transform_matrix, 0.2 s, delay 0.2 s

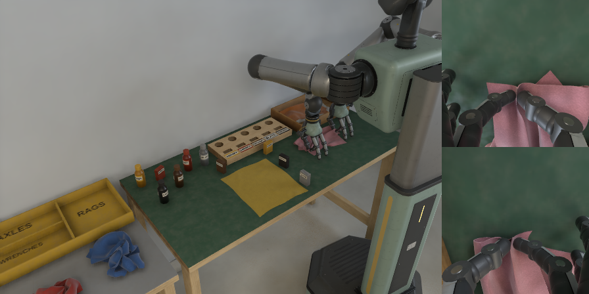R 423 -92 20, 0 1 -100, -99 -16 0, 2, tips 0 -15 144, 23 78 145, 0 5 146, -23 78 145. L 359 114 20, -1 0 -100, 99 16 -1, 0, tips 0 11 145, 23 -78 145, 0 -7 148, -23 -77 145. Base. Camera -824 1104 1083, 75 -34 -57, -45 -89 -6
right matrix: 0.164 -0.986 0.001 0.423 -0.986 -0.164 0.005 -0.092 -0.005 -0.002 -1.000 0.020; gripper: 0.002; thumb: 0.000 -0.015 0.144; index: 0.023 0.078 0.145; middle: 0.000 0.005 0.146; ring: -0.023 0.078 0.145
left matrix: -0.162 0.987 -0.014 0.359 0.987 0.162 -0.004 0.114 -0.002 -0.014 -1.000 0.020; gripper: 0.000; thumb: 0.000 0.011 0.145; index: 0.023 -0.078 0.145; middle: 0.000 -0.007 0.148; ring: -0.023 -0.077 0.145
base: 0.000 0.000 0.000

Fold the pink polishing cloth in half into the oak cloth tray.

right matrix: 0.164 -0.986 0.001 0.424 -0.986 -0.164 0.005 -0.092 -0.005 -0.001 -1.000 0.035; gripper: 0.000; thumb: 0.000 -0.009 0.142; middle: 0.000 -0.007 0.141
left matrix: -0.163 0.987 -0.016 0.362 0.987 0.163 -0.004 0.114 -0.002 -0.016 -1.000 0.036; thumb: 0.000 0.000 0.141; index: 0.023 -0.078 0.146; middle: 0.000 0.009 0.140; ring: -0.023 -0.078 0.145
